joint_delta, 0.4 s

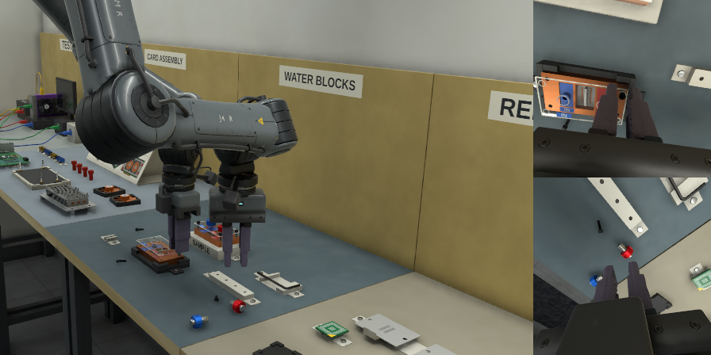R joints -7 29 -12 101 -84 -64 41, 292 -270 101, 0 0 -100, 86 -51 0, 18. L joints 41 4 -92 69 -63 -42 -36, 309 -38 48, 0 0 -100, -2 -100 0, 16. Torso joints 646. Base. Camera -278 -1084 505, 59 76 -25, 79 -61 3

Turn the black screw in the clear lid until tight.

L394507667498494367909500 B500500500
